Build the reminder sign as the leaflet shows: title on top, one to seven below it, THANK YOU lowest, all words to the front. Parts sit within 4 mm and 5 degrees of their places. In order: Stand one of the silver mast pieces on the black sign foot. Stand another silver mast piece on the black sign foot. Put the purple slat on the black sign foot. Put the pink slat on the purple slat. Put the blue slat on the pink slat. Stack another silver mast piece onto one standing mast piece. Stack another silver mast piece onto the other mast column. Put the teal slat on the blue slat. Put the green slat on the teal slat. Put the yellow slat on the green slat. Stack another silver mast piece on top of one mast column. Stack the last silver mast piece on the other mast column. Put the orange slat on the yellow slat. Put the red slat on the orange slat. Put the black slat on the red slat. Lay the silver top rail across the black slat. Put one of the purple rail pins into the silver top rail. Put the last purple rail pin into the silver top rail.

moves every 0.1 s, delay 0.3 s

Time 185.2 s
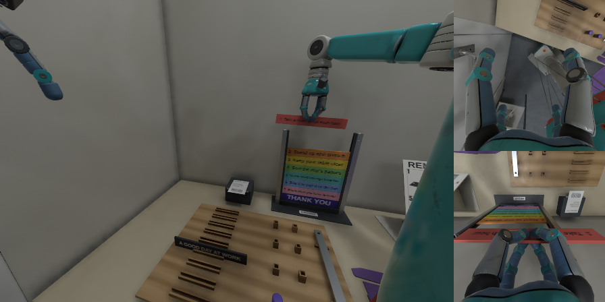C517 R578511395497600501452498588006t500490623i511500622m500509623r491500623e607473329 L437495284500600500569500572126t500573623i573500623m500427623r427500623e403456222 E454517

R503509500
R500505500
hold
hold
hold
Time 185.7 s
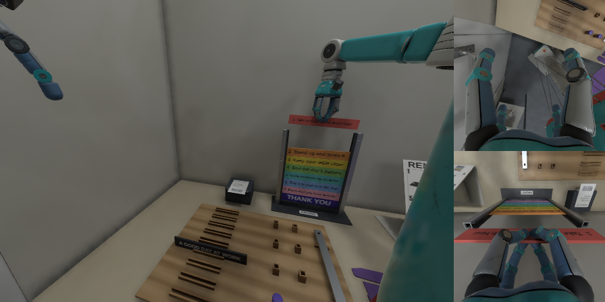C517 R588514398497600502452497588006t500490623i511500622m500509623r491500623e608473328 L437495284500600500569500572126t500573623i573500623m500427623r427500623e403456222 E454517

R500503499500501499500
R500507499500502499500
R501508499
R501507500500501500500
R501506499500501499500
R502505499
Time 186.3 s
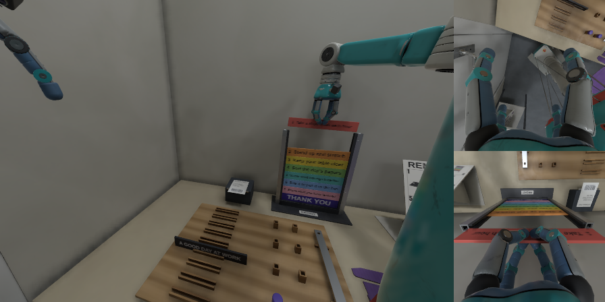C517 R588516398498600502453497588006t500490623i511500622m500509623r491500623e608474328 L437495284500600500569500572126t500573623i573500623m500427623r427500623e403456222 E454517

R501505499499500498500
R500505499i483499490m499481488r519499487
hold
hold
hold
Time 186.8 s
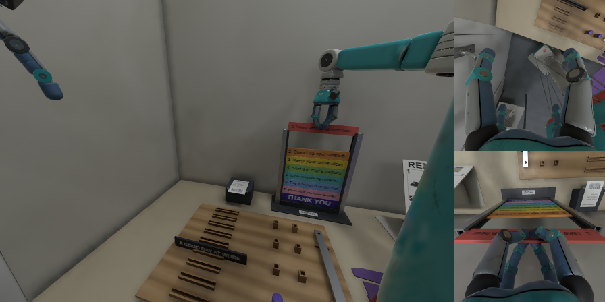C517 R589520398500600501454499589006t500490623i511500622m500509623r491500623e608476328 L437495284500600500569500572126t500573623i573500623m500427623r427500623e403456222 E454517

R500507500500500499500
R500515500500500498500i483499490m499481488r519499488
R500521499i483499490m499481488r519499488
R500523499i483499490m499481488r519499488
R500522499i483499490m499481488r519499488
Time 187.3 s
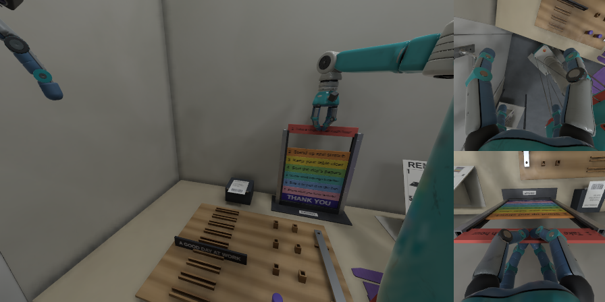C517 R589522398501600501454500589006t500490623i511500622m500509623r491500623e608477329 L437495284500600500569500572126t500573623i573500623m500427623r427500623e403456222 E454517

R500518499i483499490m499481488r519499488
R501513500i483499490m499481488r519499488
R501507500i483499490m499481488r519499488
R500503499i483499490m499481488r519499488
R500501499i483499490m499481488r519499488
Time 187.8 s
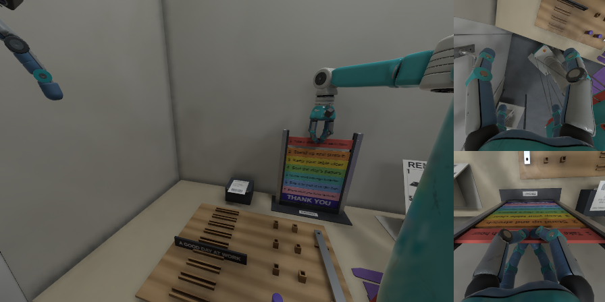C517 R588534398502600501454500589006t500490623i511500622m500509623r491500623e608483328 L437495284500600500569500572126t500573623i573500623m500427623r427500623e403455222 E454517

Ri483499490m499481488r519499488
Ri483499490m499481488r519499488
Ri483499490m498481488r519499488
Rt500509495i489499494m499487493r513499493
R501499499t500502499i497500499m500497499r503500499
R501498499t500499500i501500500m500501500r499500500
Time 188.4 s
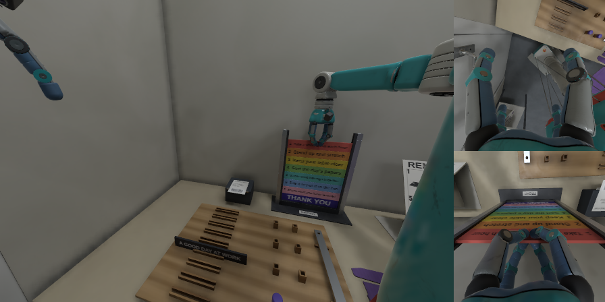C517 R588536398502600501454500589006t500490623i511500622m500509623r491500623e608484328 L437495284500600500569500572126t500573623i573500623m500427623r427500623e403456222 E454517

Rt500498500i502500500m500502500r498500500
R500495500t500497499i503500499m500503499r497500499
R500486500t500495499i505500499m500506499r494500499
R498476498t500485499i515500500m500516499r485500499
R490470493t500487500i515500501m500514500r486500500e502482499 Le500500500
R478471486t500492501i509500501m500510501r490500501e503482498
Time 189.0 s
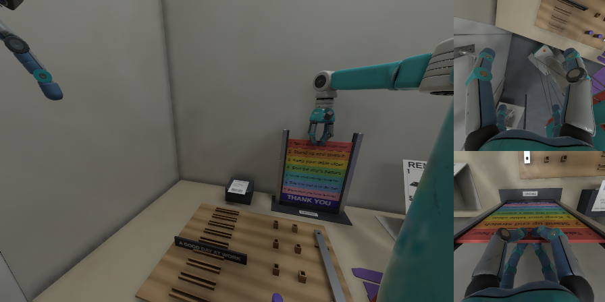C517 R588535398502600501454500589012t500487623i514500622m500512623r487500623e608484328 L437495284500600500569500572126t500573623i573500623m500427623r427500623e403456222 E454517

R461482478499499500500r496500501e502491498
R449497471e500500500
R446509469
R448519470
R450528472
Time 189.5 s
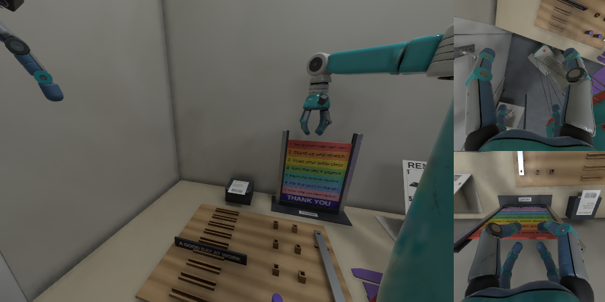C517 R575524391502600500453501588038t500474623i526500623m500526623r474500623e609478328 L437496284500600500569500572126t500573623i573500623m500427623r427500623e403456222 E454517

R453535473
R454537474500499501500
R454537474
R454537474
R454537474
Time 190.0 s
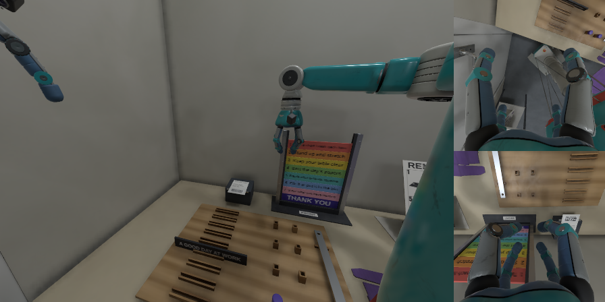C517 R548538376502600500453501588038t500474623i526500623m500526623r474500623e605486330 L437496284500600500569500572126t500573623i573500623m500427623r427500623e403456222 E454517

R454537474
R454537474
R455537473500499501500
R455537473
R454538474
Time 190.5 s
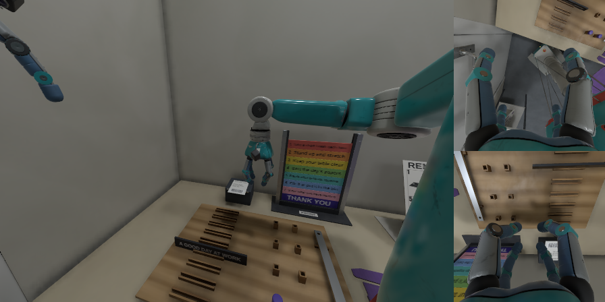C517 R522559362501600500453501588038t500474623i526500623m500526623r474500623e591505334 L437496284500600500569500572126t500573623i573500623m500427623r427500623e403456222 E454517

R454537474
R455536474
R460534477
R473530484
R485525490
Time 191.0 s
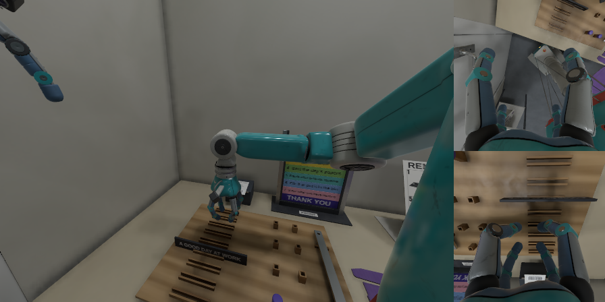C517 R497581348501600499452501588038t500474623i526500623m500526623r474500623e570523332 L437496284500600500569500572126t500573623i573500623m500427623r427500623e403456222 E454517

R494517496
R499509499
R501503500
R501501499500500501500
hold
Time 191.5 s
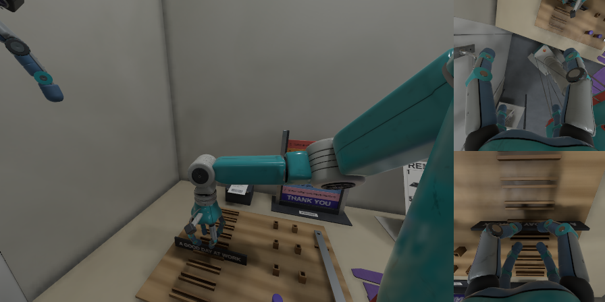C517 R487595342501600500452501588038t500474623i526500623m500526623r474500623e556531327 L437496284500600500569500572126t500573623i573500623m500427623r427500623e403456222 E454517

hold
R500505500t500503500i499500500m500498500r502500500
R500512500t500506500i496500500m500494500r505500500
R500514499500499500500r505500500
R501512499t500506500i496500500m500494500r505500500
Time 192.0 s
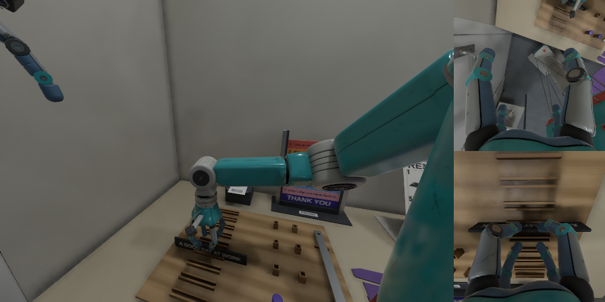C517 R487596342500600500452500588038t500475623i526500623m500526623r474500623e556531326 L437496284500600500569500572126t500573623i573500623m500427623r427500623e403456222 E454517

R501508499t500506500i496500500m500494500r505500500
R500505499t500506500i496500500m500494500r505500500
Rt500506500i496500501m500494500r505500500
Rt500506500i495500501m500494500r506500500
Rt500506500i495500500m500494500r506500500
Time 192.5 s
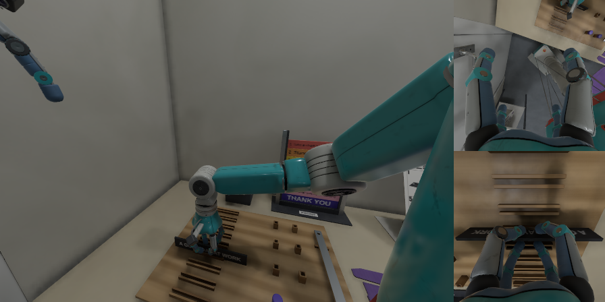C517 R486602342500600500451500587022t500483624i521500623m500519624r480500623e555533325 L437496284500600500569500572126t500573623i573500623m500427623r427500623e403456222 E454517

Rt500506499i494500499m500494499r506500499
Rt500501499i493500499m500499499r506500499
Rm500499499r501500500
Ri495500500
Rr500500499
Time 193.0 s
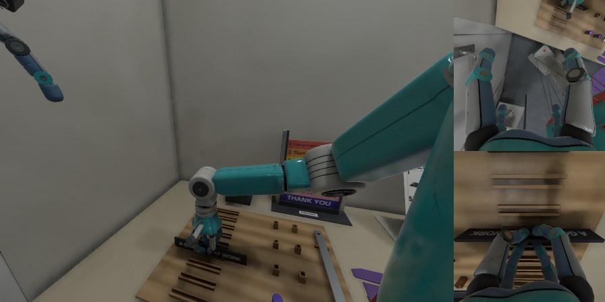C517 R486603342500600500451500587010t500490624i515500623m500513624r487500624e555533324 L437496284500600500569500572126t500573623i573500623m500427623r427500623e403456222 E454517

Rt500506497i493500496m500491495r510500495
Rt500511494i487500491m500484491r518500490
Rt500515492i482500488m500479487r522500487
hold
R501497500m500481489
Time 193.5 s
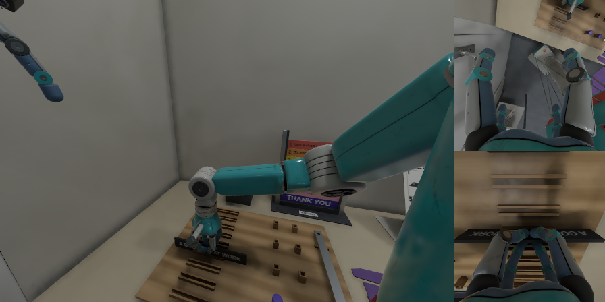C517 R486603342500600500451500587009t500490623i510500623m500512623r488500623e555533324 L437496284500600500569500572126t500573623i573500623m500427623r427500623e403456222 E454517

R501490500
R501482500
R501477500
R504474502
R513468507
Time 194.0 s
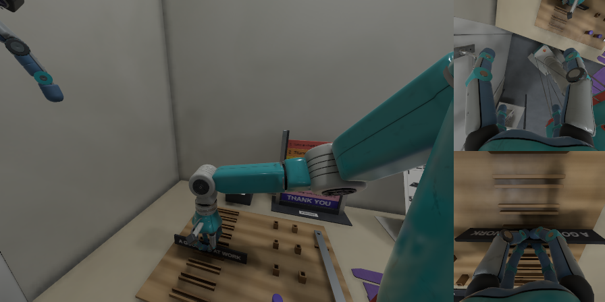C517 R487600342500600500451500587006t500491623i509500622m500511623r489500623e555533325 L437496284500600500569500572126t500573623i573500623m500427623r427500623e403456222 E454517

R524462512
R536460518
R544460523500500501500
R547460525
R547460525
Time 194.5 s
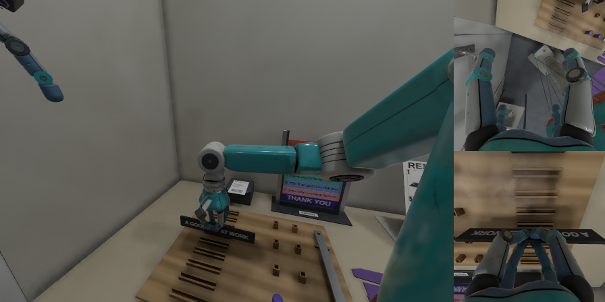C517 R494584346500600500451500587006t500491623i509500622m500511623r489500623e562528329 L437496284500600500569500572126t500573623i573500623m500427623r427500623e403456222 E454517

R547460525
R547460525500501500500
R547460525
R548460525499500501500
R548460526
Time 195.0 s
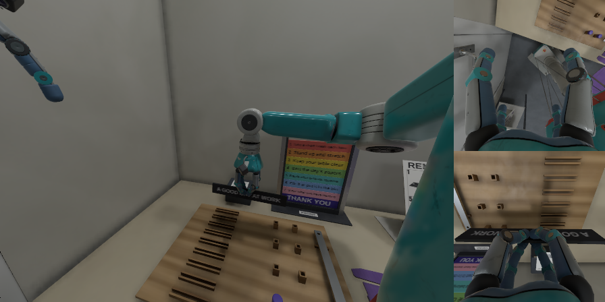C517 R519563360499600500451499587006t500491623i509500622m500510623r489500623e585513333 L437496284500600500569500572126t500573623i573500623m500427623r427500623e403456222 E454517

R547460526
R547460525
R547460525500501500500
R547460525500501501500m499482489
R547460525
